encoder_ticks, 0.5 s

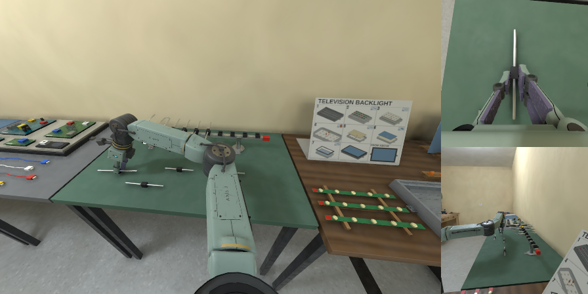R joints -12 90 -80 78 -86 73 -14, 583 574 31, -11 46 -88, 97 23 0, 15. Torso joints 611. Base. Camera 240 21 504, 77 19 -61, 24 -97 0
1912,3072,1142,2933,1075,2879,1890,15,611,0,0,2048

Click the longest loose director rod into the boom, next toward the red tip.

1973,3129,1169,3029,1082,2902,2030,0,611,0,0,2048
